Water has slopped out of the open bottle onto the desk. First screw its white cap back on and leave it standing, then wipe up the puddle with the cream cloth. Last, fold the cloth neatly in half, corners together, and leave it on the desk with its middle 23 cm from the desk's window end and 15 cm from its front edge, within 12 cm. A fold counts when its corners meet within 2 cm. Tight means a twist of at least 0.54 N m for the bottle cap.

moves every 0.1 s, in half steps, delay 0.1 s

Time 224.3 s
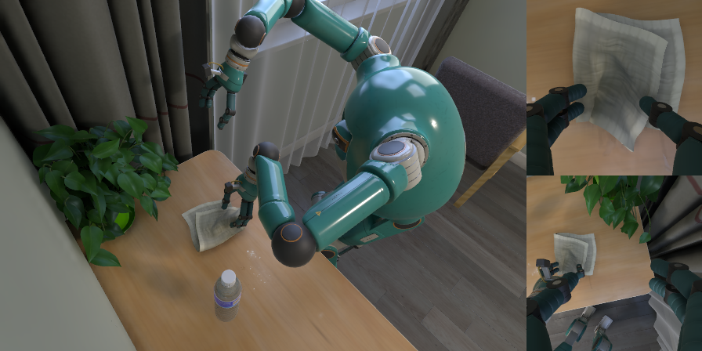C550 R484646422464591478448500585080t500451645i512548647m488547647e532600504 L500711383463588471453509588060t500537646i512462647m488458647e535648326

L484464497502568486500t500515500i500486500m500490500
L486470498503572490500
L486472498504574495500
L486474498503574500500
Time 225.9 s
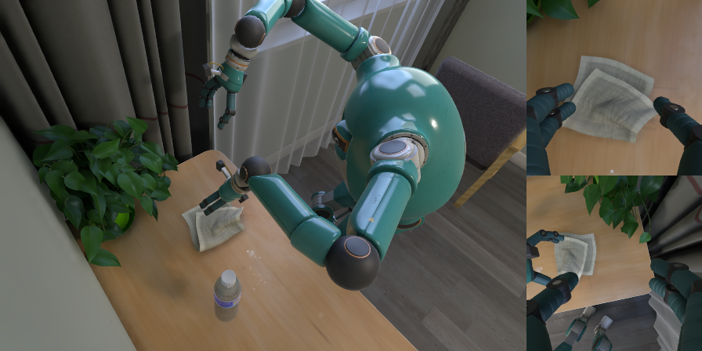C550 R484646422464591478448500585080t500451645i512548647m488547647e532600504 L492695382464590524572510569088t500553646i512448647m488448647e556627308

hold
hold
hold
L496514499499504502500
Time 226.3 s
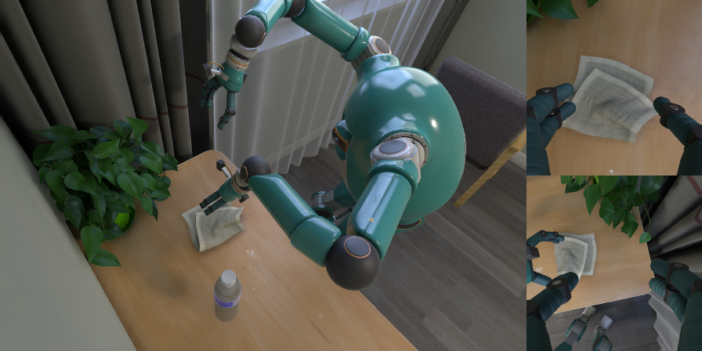C550 R484646422464591478448500585080t500451645i512548647m488547647e532600504 L492695383464590524572510569088t500553646i512448647m488448647e555627308

L490528499496510505500
L486544498494518508500
L483554496491520508500
L483554496491518508500
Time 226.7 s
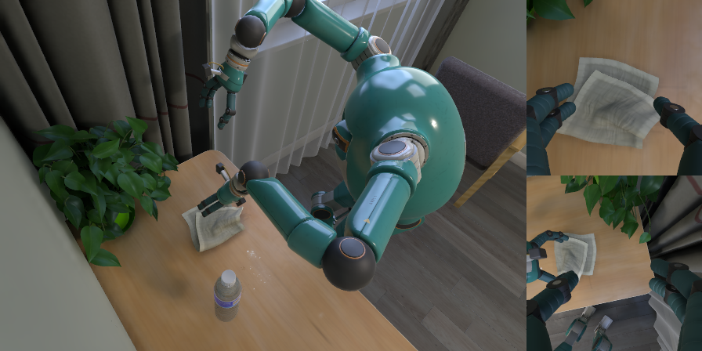C550 R484646422464591478448500585080t500451645i512548647m488547647e532600504 L490700382463590525577514563088t500553646i512448647m488448647e554630309

L488550498492514506500
L493540499496508505500
L498534499
L498528499
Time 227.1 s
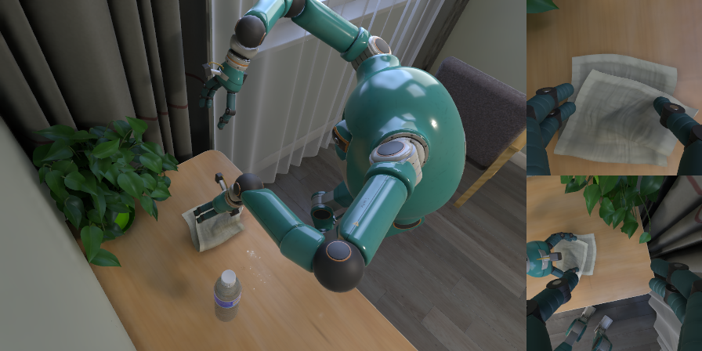C550 R484646422464591478448500585080t500451645i512548647m488547647e532600504 L488711382462589524582521553088t500553646i512448647m488448647e552635310

L500524500
L495514506
L488504508
L478502513
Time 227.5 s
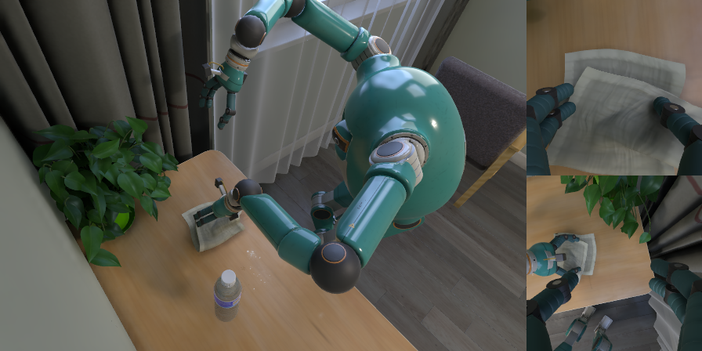C550 R484646422464591478448500585080t500451645i512548647m488547647e532600504 L487715382462589524582521553088t500553645i512448647m488448647e551638311

L473502516
L473502516
L476502516t500499500
L481502513
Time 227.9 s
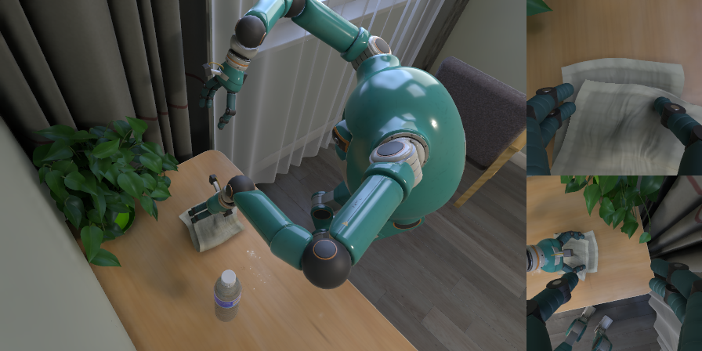C550 R484646422464591478448500585080t500451645i512548647m488547647e532600504 L483715385462589524582520553089t500554645i512448647m488448647e547640313

L485500508
L490484505
L496466502
L505448497499502502500
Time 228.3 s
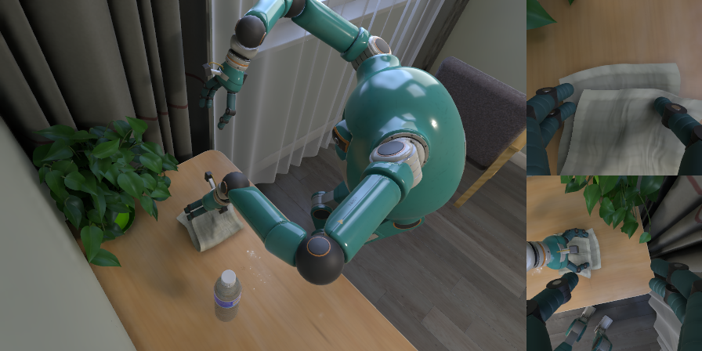C550 R484646422464591478448500585080t500451645i512548647m488547647e532600504 L480714387462589524582521553088t500553645i512448647m488448647e545640315

L518440492498506499500
L533436486495512496500
L544440480494518495500
L541454480497516495500
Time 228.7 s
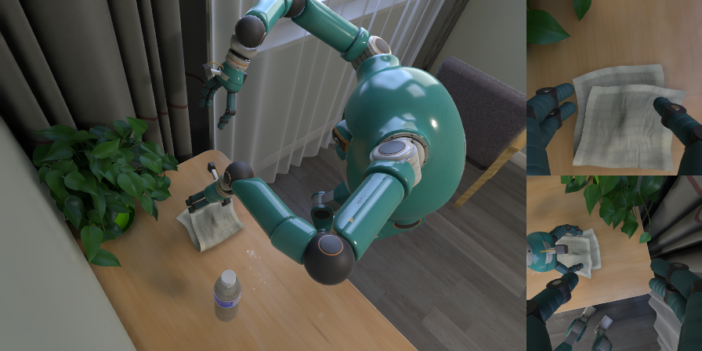C550 R484646422464591478448500585080t500451645i512548647m488547647e532600504 L483702385464590524585521549088t500553645i512448647m488448647e548634312

L530470486498512496500
L515486495
L504494498
hold
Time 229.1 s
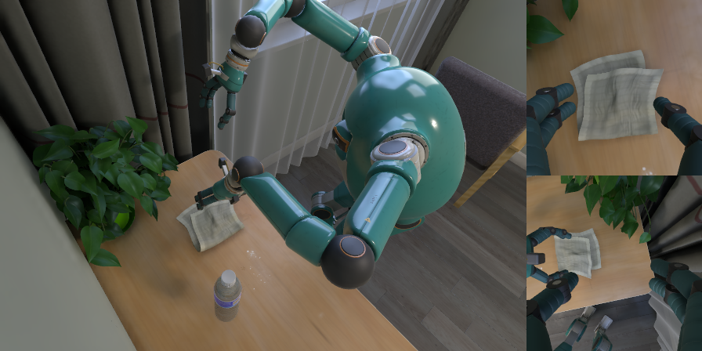C550 R484646422464591478448500585080t500451645i512548647m488547647e532600504 L490695382468591526589519541088t500553645i512448647m488448647e554628309

hold
L494506500496504499500t500496500i500504500m500503500
L489510501494510498500t500488500i500511500m500511500
L483516501490514497500i500511500
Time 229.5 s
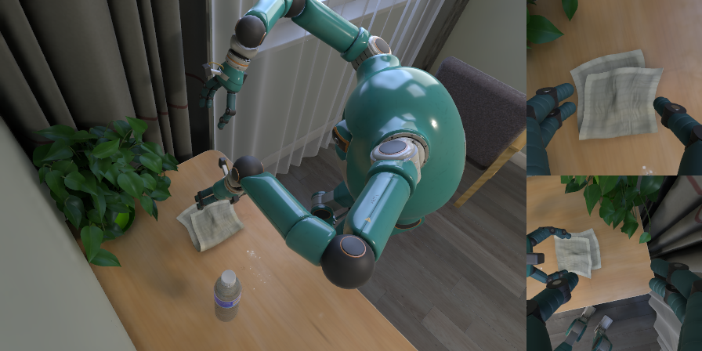C550 R484646422464591478448500585080t500451645i512548647m488547647e532600504 L490695382469592525590519540087t500552645i512448647m488448647e553628309

L480520502485518495500t500491500i500512500m500511500
L477524502484524494500t500495500i500512500m500511500
L472526502482528493500t500497500i500512500m500512500
L469528502481530492500t500493500i500512500m500512500
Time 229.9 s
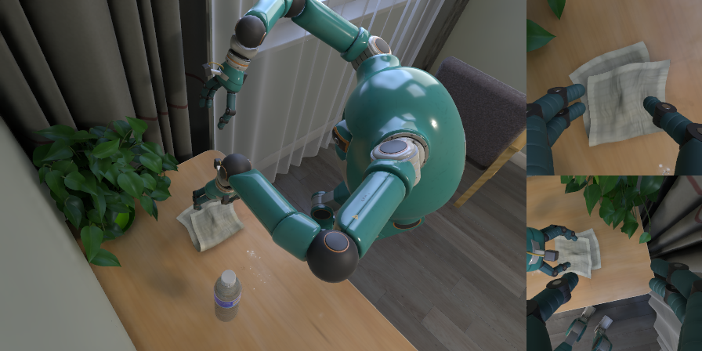C550 R484646422464591478448500585080t500451645i512548647m488547647e532600504 L486699382476595520595519525062t500541645i512462647m488461647e547631313

L469530502479530490500t500489500i500505500m500506500
L469532502481530492500t500488500i500506500m500506500
L469530502482530490500t500497500i500504499m500504499
L472530502485528490500t500491498i500512498m500512498
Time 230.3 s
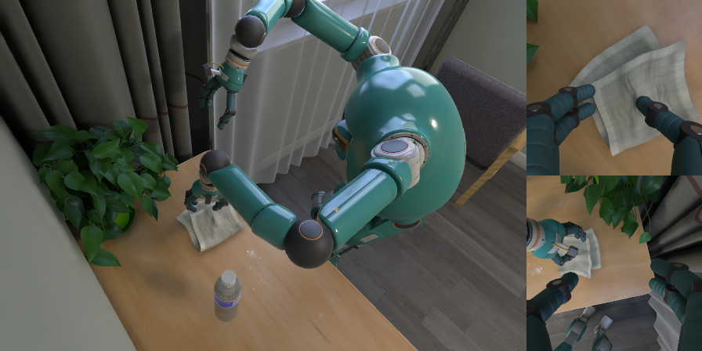C550 R484646422464591478448500585080t500451645i512548647m488547647e532600504 L479705383486598511599514500042t500531645i512472647m488471647e538636322

L476528503487526491500t500497499i500502499m500503499
L480526502490522494500t500489497i500506498m500507498
L484522500491516495500t500500501i500496501m500496501
L490518499495508496500
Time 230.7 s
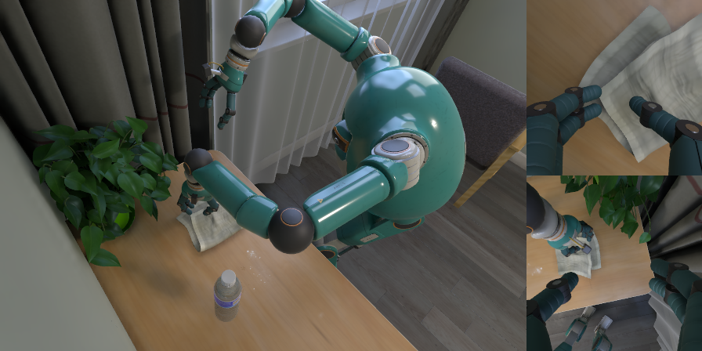C550 R484646422464591478448500585080t500451645i512548647m488547647e532600504 L474711383495600503598506480029t500525644i512478645m488479646e531640330

L496516502498504499500t500504502
L497516500
L500514500
L500514500
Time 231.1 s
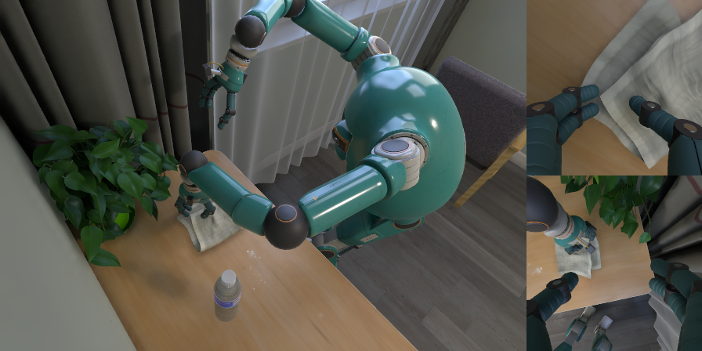C550 R484646422464591478448500585080t500451645i512548647m488547647e532600504 L473715383496600501597504476033t500526645i512475647m488475647e529642333

L500512500
L500508500
hold
Lt500501500
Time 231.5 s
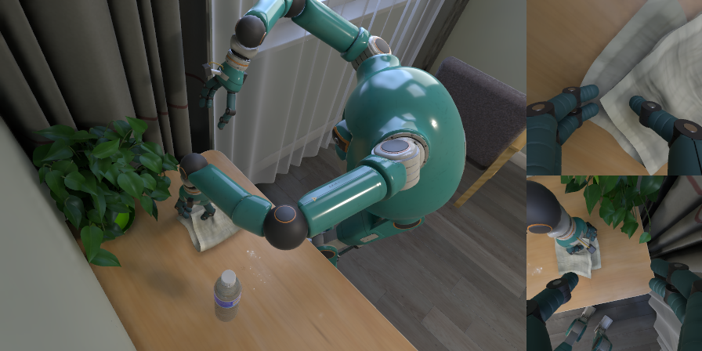C550 R484646422464591478448500585080t500451645i512548647m488547647e532600504 L473717383496600501597504476033t500526645i512475647m488475647e529643333

hold
Lt500496500i500504500m500505500
L504504498i500505500
L507502498m500506500
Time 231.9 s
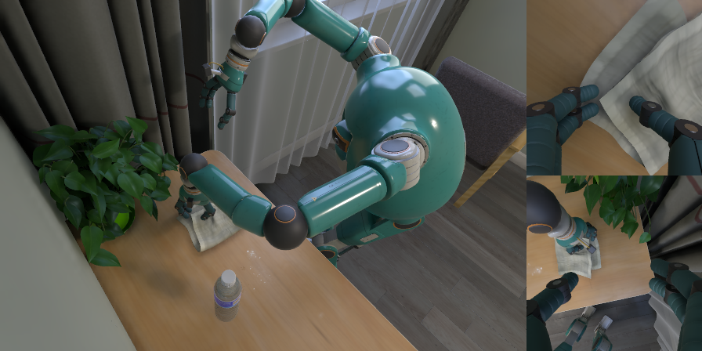C550 R484646422464591478448500585080t500451645i512548647m488547647e532600504 L473717383497600501597504476033t500525645i512476647m488476647e529643333

L507502498t500496500i500505500m500506500
L507504498t500496501i500505500m500506500e501492496
L507502498i500505500m500506500
L507502498t500497501i500505500m500506500
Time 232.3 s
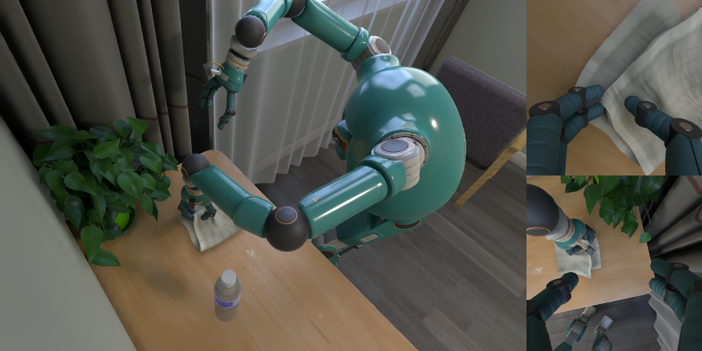C550 R484646422464591478448500585080t500451645i512548647m488547647e532600504 L474717382497600501597504476020t500519645i512482647m488483647e530642332

L507504498t500496500i500505500m500506500
L507504498t500495500i500505500m500506500
L507502498t500496500i500505500m500506499
L507502498t500496501i500505500m500506500
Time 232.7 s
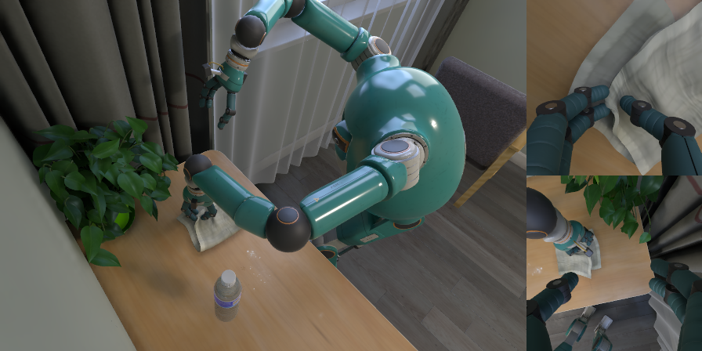C550 R484646422464591478448500585080t500451645i512548647m488547647e532600504 L476717382496600501597504476009t500514645i512487647m488489647e531641331

L507504498t500496501i500505500m500506500
Lt500496501i500506500m500506500
Lt500495500i500506500m500507499
Lt500494499i500507499m500507498
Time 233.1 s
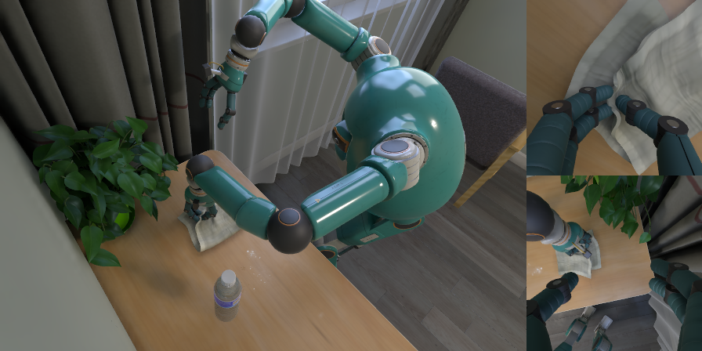C550 R484646422464591478448500585080t500451645i512548647m488547647e532600504 L477717382496600501597504476001t500510646i512491647m488493648e531641330

Lt500499499i500508499m500505498
L501504498t500489495i500509496m500512495
L501496498t500480490i500515492m500519491
L501488498t500473484i500519488m500524487
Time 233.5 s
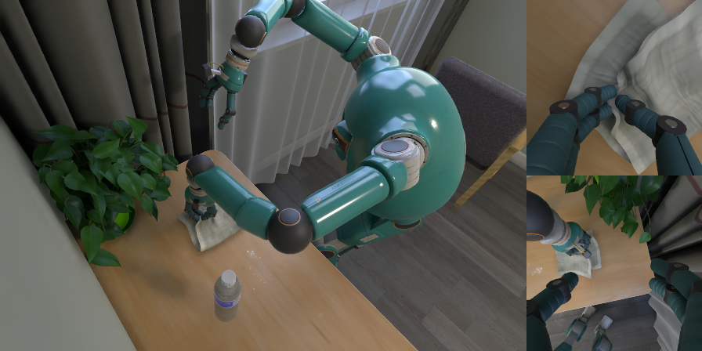C550 R484646422464591478448500585080t500451645i512548647m488547647e532600504 L477717382496600501597504476000t500509646i512495648m488494648e531641330

L500480500t500475485i500517490
L500476500t500477486i500511493
L500482500i500509495
hold
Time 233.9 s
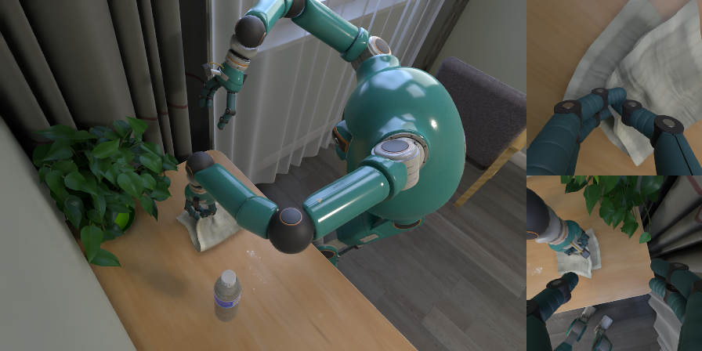C550 R484646422464591478448500585080t500451645i512548647m488547647e532600504 L477713382496600501597504476000t500505645i512505642m488494648e532639330

hold
hold
hold
L496500502499498504500
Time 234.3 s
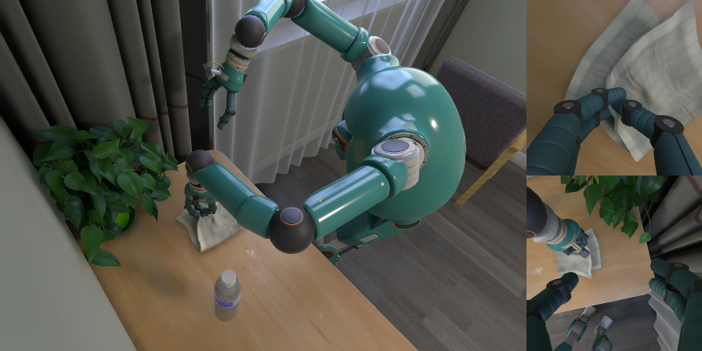C550 R484646422464591478448500585080t500451645i512548647m488547647e532600504 L477712382496600501597504476000t500505645i512504643m488494648e532639330

L493500502501496511500
L487498502502494520500
L483498501503492524500
L480498502504490527500
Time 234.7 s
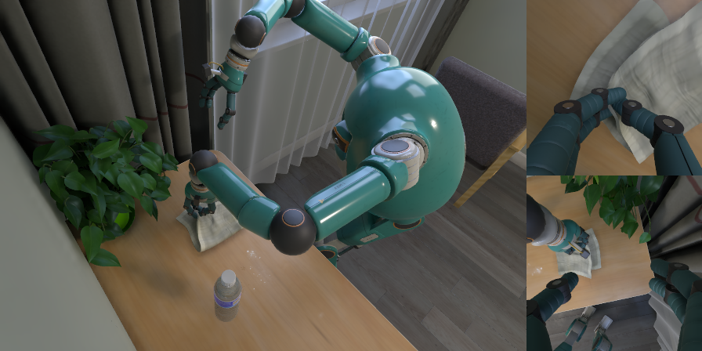C550 R484646422464591478448500585080t500451645i512548647m488547647e532600504 L475712382488599501597512478000t500505645i512504643m488494648e533639328

L480500502504490529500
L480500502504490529500
L479498503505490531500
L480500504507490529500
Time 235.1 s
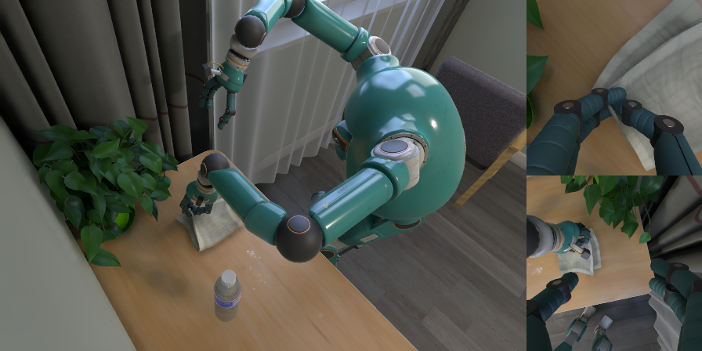C550 R484646422464591478448500585080t500451645i512548647m488547647e532600504 L470712383468595502594532486000t500505645i512504643m488494648e535639325

L482502503506492526500
L486506501503494521500
L492508501503496515500
L496514502
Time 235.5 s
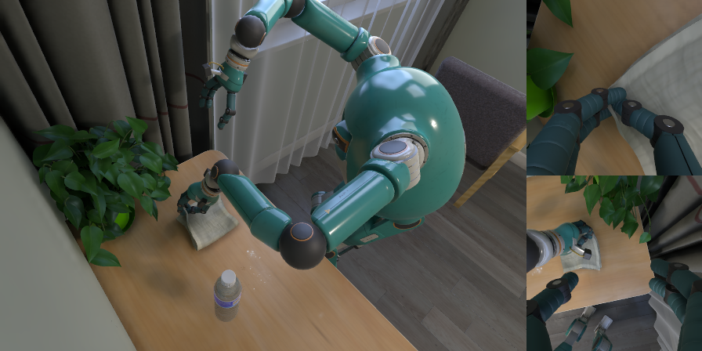C550 R484646422464591478448500585080t500451645i512548647m488547647e532600504 L466712383450586503586550493000t500505645i512504643m488494648e537641323

L497516500
L500512500
hold
hold
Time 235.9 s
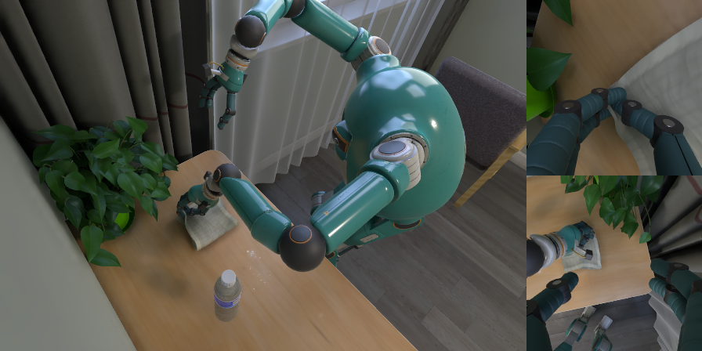C550 R484646422464591478448500585080t500451645i512548647m488547647e532600504 L465715383447585504585553494000t500505645i512504643m488494648e538644323

hold
L497498500t500483490i500504497m500518490
L494498500t500506499i500485503m500496498
L494496500t500531502i500462505m500474500
